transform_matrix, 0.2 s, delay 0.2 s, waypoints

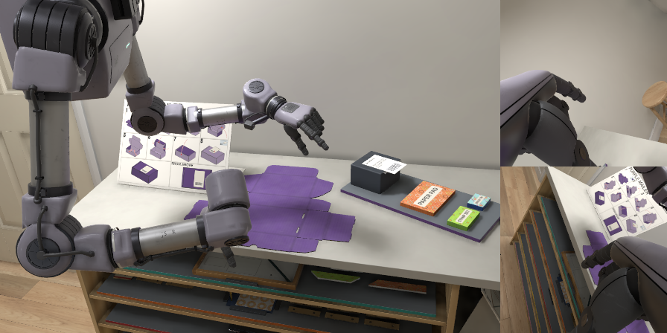R 245 -152 185, 10 4 -99, -37 93 0, 71, tips 15 -12 123, 26 105 125, 5 43 75, -11 40 66, -27 37 60. L 495 112 272, 54 -27 -80, -39 76 -52, 71, tips 15 12 123, 26 -104 124, 5 -44 74, -11 -40 66, -27 -37 60. Base. Camera 328 -1014 829, 0 88 -47, 100 -4 -9
right matrix: -0.923 -0.371 0.101 0.245 -0.369 0.929 0.040 -0.152 -0.108 0.000 -0.994 0.185; gripper: 0.071; thumb: 0.015 -0.012 0.123; index: 0.026 0.105 0.125; middle: 0.005 0.043 0.075; ring: -0.011 0.040 0.066; little: -0.027 0.037 0.060
left matrix: -0.746 -0.387 0.541 0.495 -0.592 0.759 -0.272 0.112 -0.305 -0.524 -0.795 0.272; gripper: 0.071; thumb: 0.015 0.012 0.123; index: 0.026 -0.104 0.124; middle: 0.005 -0.044 0.074; ring: -0.011 -0.040 0.066; little: -0.027 -0.037 0.060
base: 0.000 0.000 0.000

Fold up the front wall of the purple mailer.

right matrix: -0.923 -0.371 0.101 0.244 -0.369 0.929 0.041 -0.153 -0.109 0.001 -0.994 0.184; index: 0.026 0.105 0.124
left matrix: -0.897 -0.407 0.174 0.428 -0.437 0.877 -0.200 0.102 -0.071 -0.255 -0.964 0.218; index: 0.026 -0.105 0.124; middle: 0.005 -0.043 0.075
